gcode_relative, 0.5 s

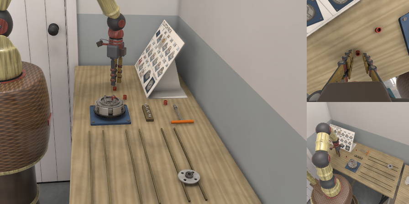R 449 319 875, -1 0 -100, -36 -93 1, 30. Base. Camera 469 -1273 1544, 10 89 -44, 100 -8 6

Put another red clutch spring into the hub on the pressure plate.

G91 G1 X0.2 Y0.1 Z-21.7
